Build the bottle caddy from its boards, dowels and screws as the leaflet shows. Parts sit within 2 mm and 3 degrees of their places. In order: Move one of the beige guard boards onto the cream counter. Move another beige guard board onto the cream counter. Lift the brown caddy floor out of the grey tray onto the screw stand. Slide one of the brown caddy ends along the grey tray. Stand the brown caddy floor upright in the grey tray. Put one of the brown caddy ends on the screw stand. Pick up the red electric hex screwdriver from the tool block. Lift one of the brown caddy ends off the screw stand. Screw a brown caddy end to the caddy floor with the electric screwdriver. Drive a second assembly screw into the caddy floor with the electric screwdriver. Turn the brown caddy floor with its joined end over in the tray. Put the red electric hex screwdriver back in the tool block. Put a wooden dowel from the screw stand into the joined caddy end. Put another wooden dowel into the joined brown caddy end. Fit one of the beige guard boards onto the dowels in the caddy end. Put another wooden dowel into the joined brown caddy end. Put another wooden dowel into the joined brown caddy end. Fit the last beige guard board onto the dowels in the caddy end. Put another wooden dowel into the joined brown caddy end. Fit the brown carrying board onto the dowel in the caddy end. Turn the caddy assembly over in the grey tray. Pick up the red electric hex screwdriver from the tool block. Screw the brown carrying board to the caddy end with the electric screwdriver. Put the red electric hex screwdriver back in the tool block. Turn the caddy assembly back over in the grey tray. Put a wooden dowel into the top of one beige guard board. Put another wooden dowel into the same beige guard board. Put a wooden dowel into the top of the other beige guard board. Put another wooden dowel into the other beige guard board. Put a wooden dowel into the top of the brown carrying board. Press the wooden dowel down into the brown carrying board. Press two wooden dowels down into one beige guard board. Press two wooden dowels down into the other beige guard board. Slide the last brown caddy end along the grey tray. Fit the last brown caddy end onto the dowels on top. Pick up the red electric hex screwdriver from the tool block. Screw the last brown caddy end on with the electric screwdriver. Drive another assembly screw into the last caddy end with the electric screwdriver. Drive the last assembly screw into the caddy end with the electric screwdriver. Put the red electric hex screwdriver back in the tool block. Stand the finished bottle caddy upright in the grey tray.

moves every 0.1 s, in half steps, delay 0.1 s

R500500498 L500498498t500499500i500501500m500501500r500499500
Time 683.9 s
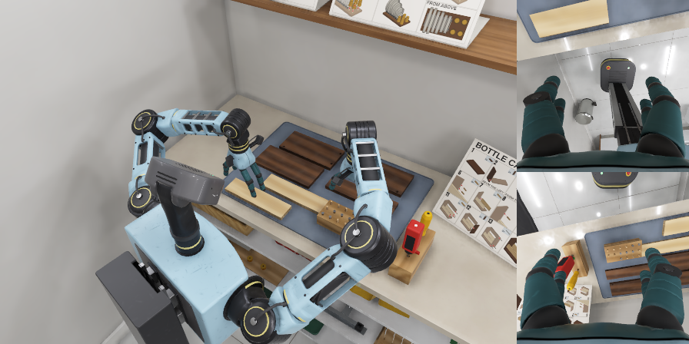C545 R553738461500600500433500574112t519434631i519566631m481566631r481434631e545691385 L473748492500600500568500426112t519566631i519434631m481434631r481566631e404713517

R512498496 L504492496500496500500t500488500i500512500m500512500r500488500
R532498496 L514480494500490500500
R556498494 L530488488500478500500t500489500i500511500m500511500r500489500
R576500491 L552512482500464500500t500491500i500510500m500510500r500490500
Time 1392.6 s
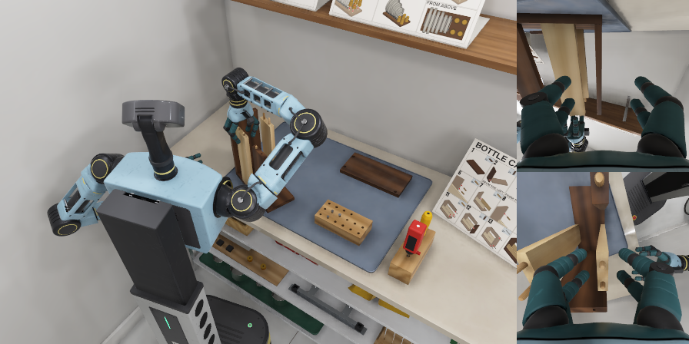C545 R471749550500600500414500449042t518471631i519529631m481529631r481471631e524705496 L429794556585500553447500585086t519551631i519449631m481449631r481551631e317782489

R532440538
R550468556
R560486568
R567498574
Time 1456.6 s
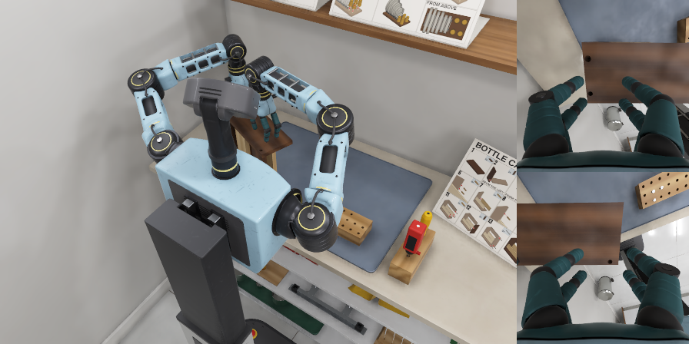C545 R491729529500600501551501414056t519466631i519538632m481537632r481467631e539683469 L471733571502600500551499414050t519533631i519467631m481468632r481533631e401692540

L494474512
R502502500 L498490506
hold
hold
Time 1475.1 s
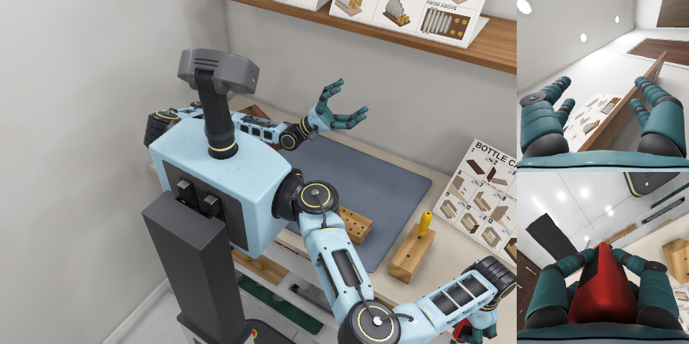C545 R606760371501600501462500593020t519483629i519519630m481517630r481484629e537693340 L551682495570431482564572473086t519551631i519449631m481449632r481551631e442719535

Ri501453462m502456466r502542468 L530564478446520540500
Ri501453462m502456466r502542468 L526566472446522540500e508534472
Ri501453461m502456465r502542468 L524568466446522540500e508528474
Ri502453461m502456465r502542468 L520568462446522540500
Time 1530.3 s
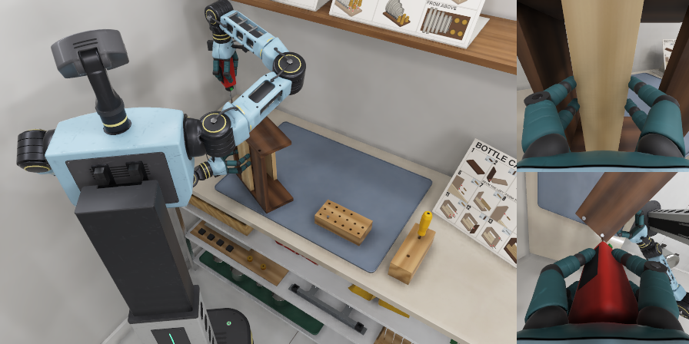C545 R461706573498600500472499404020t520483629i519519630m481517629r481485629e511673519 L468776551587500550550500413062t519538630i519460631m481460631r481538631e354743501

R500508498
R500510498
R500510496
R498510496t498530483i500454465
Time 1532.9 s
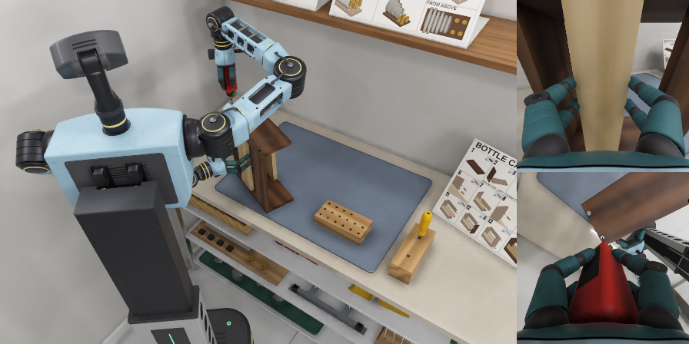C545 R462712573498600499508499400019t520484628i519519630m481515629r481484629e512676519 L468776551587500550550500413062t519538630i519460631m481460631r481538631e354743501

R500518498500422500500
R498518498500418500500
R498518498500416498500
R498518498500416498500
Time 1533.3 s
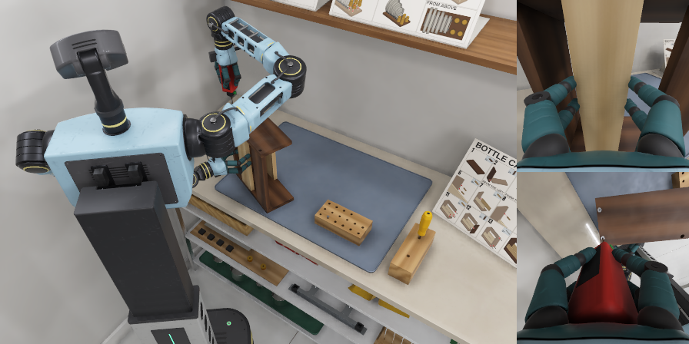C545 R462712573498600498547499412019t521484628i519519630m481514629r481484629e512676519 L468776551586500550550500414062t519538630i519460631m481460631r481538631e355743501

R498518496500418498500
R498518496500418500500
R498518498500420500500
R498518498500420498500
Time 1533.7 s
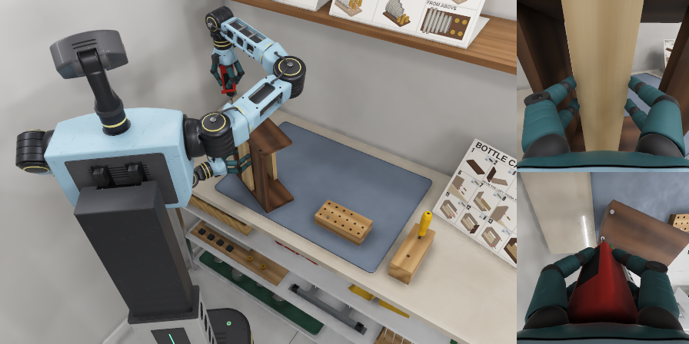C545 R462712573500600498581499441019t521484628i519519630m481514629r481484629e511676519 L468776551586500550550500414062t519538630i519460631m481460631r481538631e355743501

R498518498500420498500
R498518498500420498500
R498518498498420500500
R498518498498420500500
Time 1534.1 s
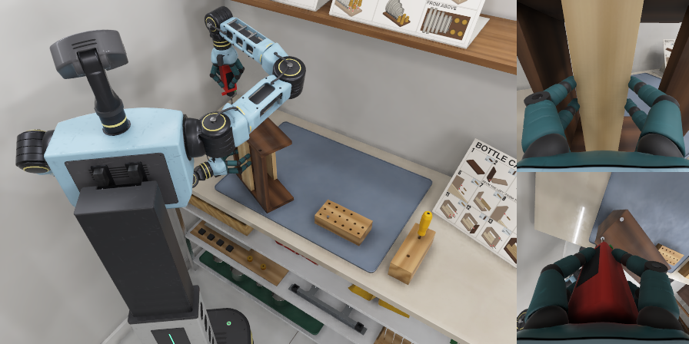C545 R462712573501600499598499481019t521484628i519519630m481514629r481484629e511677519 L468776551586500550550500414062t519538630i519460631m481460631r481538631e355743501

R498518498500420500500e502500498
R498518498500420498500e502500498
R500518498500420498500
R498518498500420500500
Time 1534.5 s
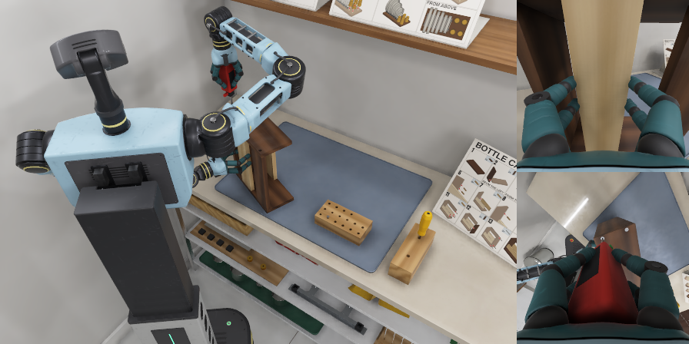C545 R462712573502600499597499524019t521484628i519519630m481514629r481484629e511676519 L468776551586500550550500414062t519538630i519460631m481460631r481538631e355743501

R498518500500420500500
R498518498500424500500
R498518498500444498500
hold
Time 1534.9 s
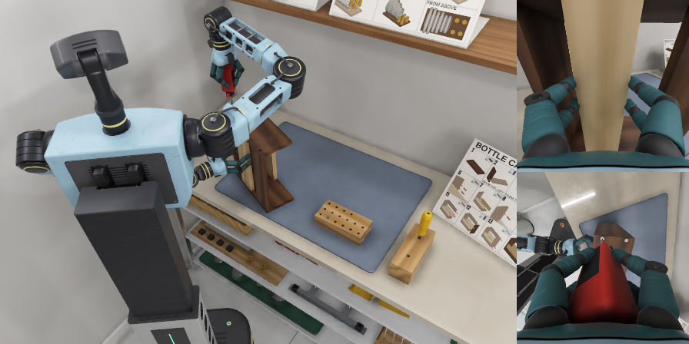C545 R462712573502600500579498562019t521484628i519519630m481514629r481484629e511677519 L468776551586500550550500414062t519538630i519460631m481460631r481538631e355743501

hold
hold
hold
R498518500498500500500
R498518500498506500500 L500498500
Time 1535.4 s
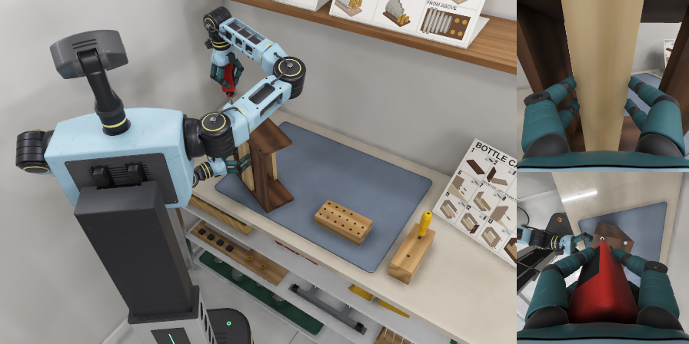C545 R462712573502600500574498567019t521484628i519519630m481514629r481484629e511677519 L468776551586500550550500414062t519538630i519460631m481460631r481538631e355743501

R498518498500510500500
R498518498500512500500 L502498500
R500518498500512500500
R500518500500514500500 L504498502
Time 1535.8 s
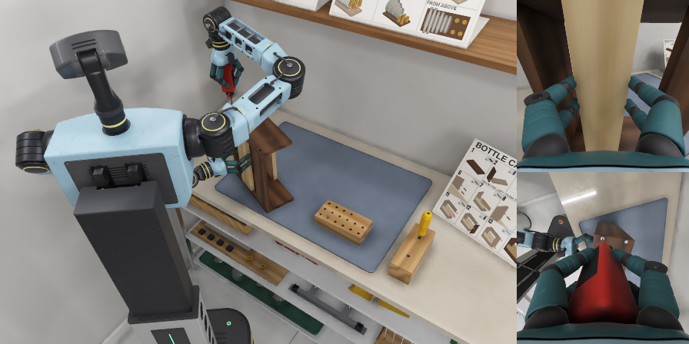C545 R462712573502600500578498563020t520483629i519519629m481515629r481484629e511677519 L468776551586500550550500414062t519538630i519460631m481460631r481538631e355743501

R500518500500516500500
R500518500498516500500 L504498502
hold
hold
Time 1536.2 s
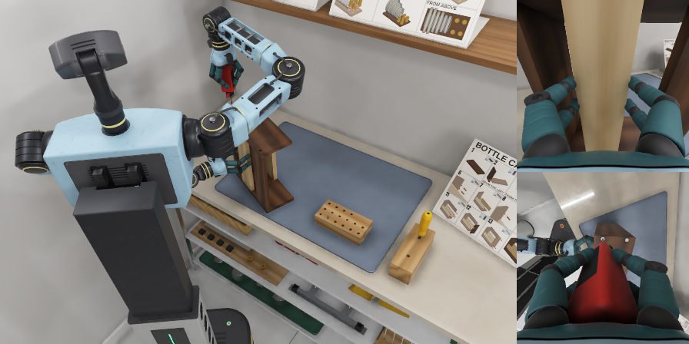C545 R461712573502600500583498555020t520483629i519519629m481515629r481484629e511677520 L468776551586500550550500414062t519538630i519460631m481460631r481538631e355743501

hold
L506498502
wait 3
R504518500500480502500
R504518500500458502500
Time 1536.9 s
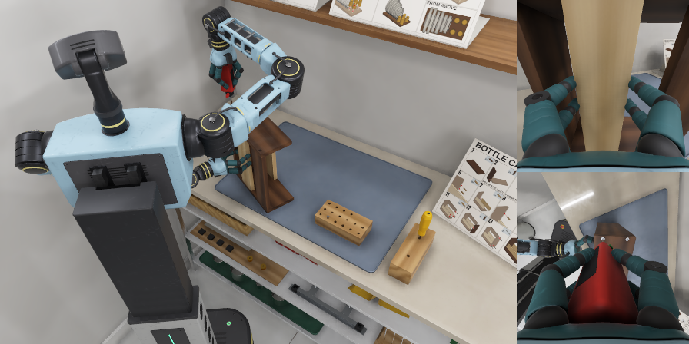C545 R461712573503600500584498554020t520483629i519519629m481515629r481484629e511677520 L468776551586500550550500414062t519538630i519460631m481460631r481538631e356743501

R504518500500440500500
R504518502498434500500
R502518502498430500500
R502518502498428500500
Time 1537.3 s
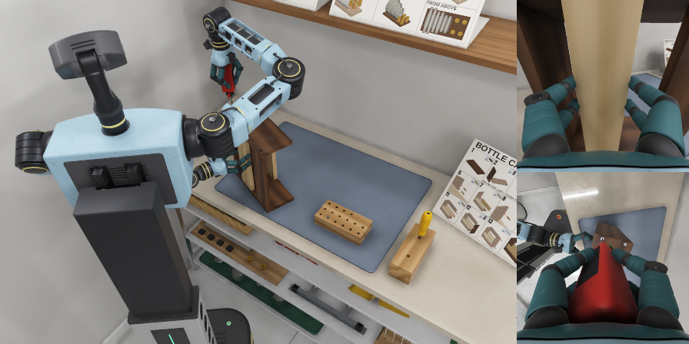C545 R462712573503600501566498575020t520483629i519519630m481515629r481484629e511677520 L468776551586500551551500414062t519538630i519460631m481460631r481538631e356743501

R502518502500428500500
R502518502500428500500e504500496
R502518502500428500500
R502518502500430500500
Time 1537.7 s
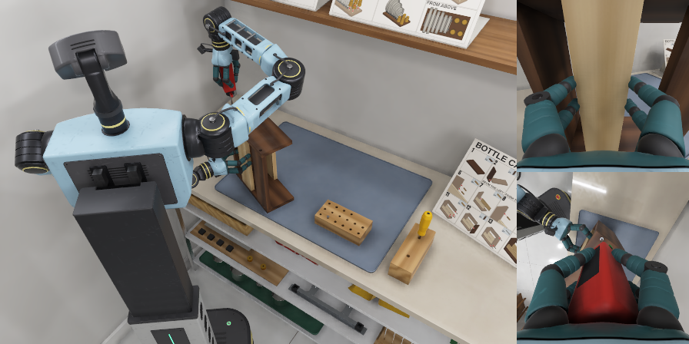C545 R462711573502600501533498594020t521483629i519519630m481515629r481484629e511678519 L468776551586500551551500414062t519538630i519460631m481460631r481538631e356743501

R502518502500448500500
R502518502500472500500
R502518502500498500500
R502518500500514502500 L506498504500498500500
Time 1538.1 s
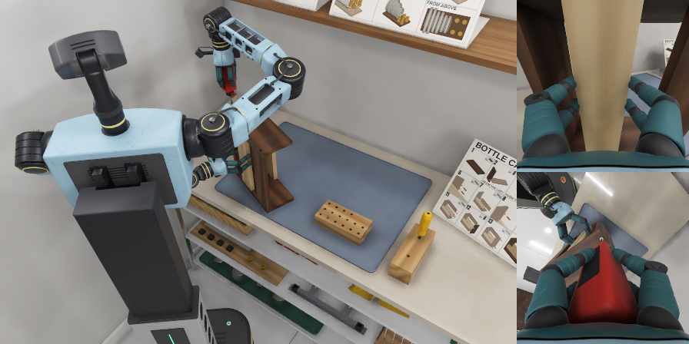C545 R462711573502600502504498600020t521483629i519519630m481515629r481484629e511677519 L468776551586500551551500414062t519538630i519460631m481460631r481538631e356743501

R502518500500524502500
R502518500500528500500
R502518502500532500500 L508498504
R502518502500532500500
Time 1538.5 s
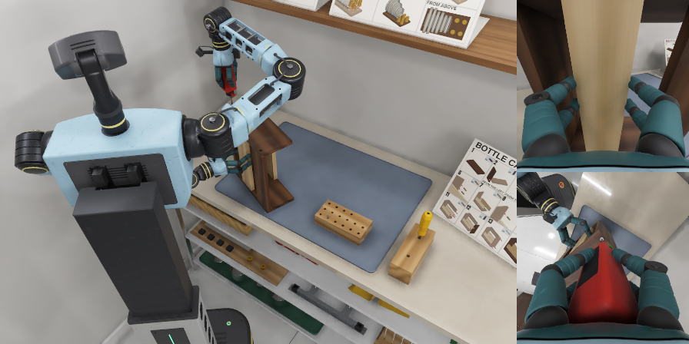C545 R462711573502600502516498599020t520483629i519519630m481515629r481484629e511677519 L468776551586500551551500414062t519538630i519460631m481460631r481538631e356743501

R502518502500532500500 L508498504500498500500
R502518500500530500500 L510498506500496500500i501556471m501556472r501444473
hold
hold
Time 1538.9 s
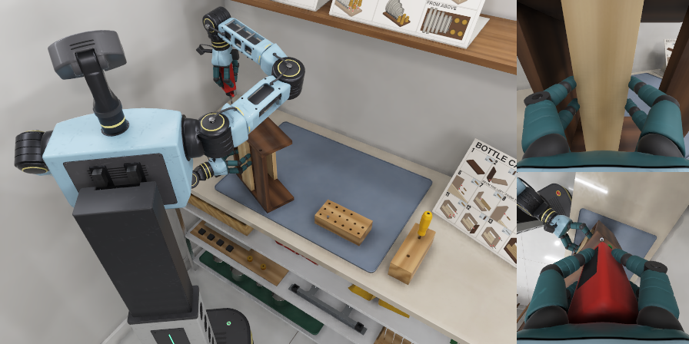C545 R461711573503600502532498595020t520483629i519519629m481516629r481485629e511677519 L468776551586500551551500414062t519538630i519460631m481460631r481538631e356743501

R504518502498508502500
R506518502498506502500
hold
hold
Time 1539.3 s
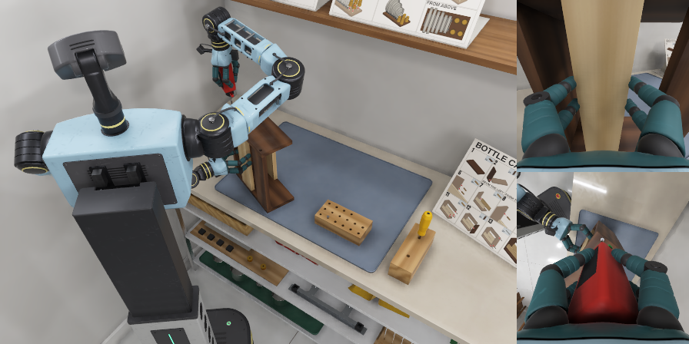C545 R461711573503600501536498593020t520483629i519519629m481516629r481485629e511677519 L468776551586500551551500414062t519538630i519460631m481460631r481538631e356743501

R504518502 L506498504
R504516502 L504498502500498498500
R504512502498500500500 L502498500
R502506502500494500500 L498498500502500498500
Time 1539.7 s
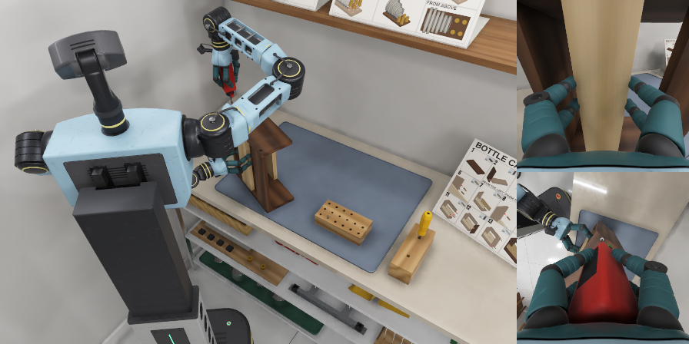C545 R462711573502600501536498593020t520483629i519519629m481516629r481485629e511677519 L468776551586500551551500414062t519538630i519460631m481460631r481538631e356743501

R502500500500490500500
R500496498500490500500
R500494496500492500500 L498498498500498500500
hold
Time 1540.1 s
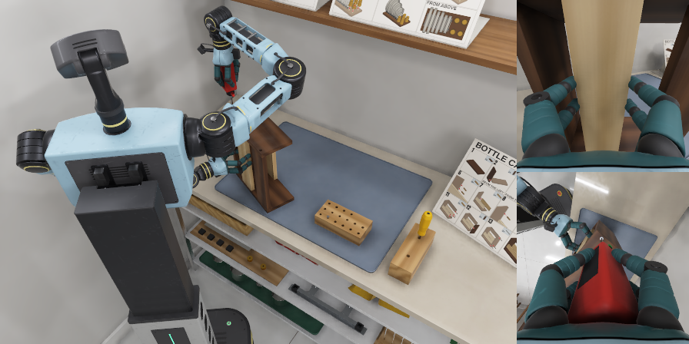C545 R462711574502600501530499595020t520483629i519519630m481516629r481484629e511677519 L468776551586500551551500414062t519538630i519460631m481460631r481539631e355743501

R498490498 L498498498
R496484498
R496478496
R496476496
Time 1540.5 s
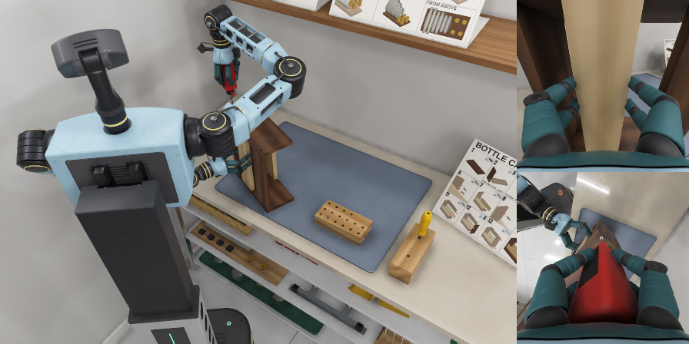C545 R462710574502600501529499596020t520483629i519519630m481516629r481484629e511677519 L468776551586500551551500414062t519538630i519460631m481460631r481539631e355743500

R498482496
hold
hold
hold
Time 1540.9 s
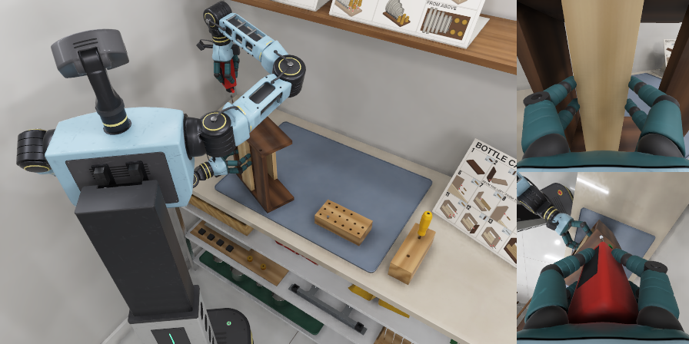C545 R462708574502600501529499596020t520483629i519519630m481516629r481484629e511676520 L468776551586500551551500414062t519538630i519460631m481460631r481539631e355743500

hold
hold
R496498496
Lt499462489i501556472m501556473r501444473
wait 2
R500498496500520502500
R504498496502540504500
R506498498502558504500
R506496500502570502500
